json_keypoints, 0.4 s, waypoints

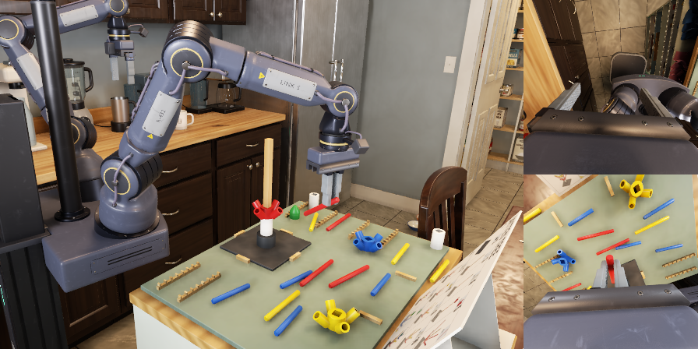R 363 -554 218, 0 -1 -100, -98 18 0, 11. L 250 250 407, 0 0 -100, 0 -100 0, 110. Base. Camera -328 -1106 580, 62 71 -33, 76 -65 2
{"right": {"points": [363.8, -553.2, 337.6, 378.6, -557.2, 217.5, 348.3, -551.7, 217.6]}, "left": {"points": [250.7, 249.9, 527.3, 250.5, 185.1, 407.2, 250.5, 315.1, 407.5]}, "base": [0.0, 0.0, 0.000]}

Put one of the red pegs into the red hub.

{"right": {"points": [366.6, -488.8, 347.9, 377.8, -504.0, 229.0, 357.9, -505.9, 229.1]}, "left": {"points": [250.5, 250.2, 527.3, 250.4, 185.3, 407.3, 250.4, 315.3, 407.4]}, "base": [-0.1, -0.1, 0.000]}
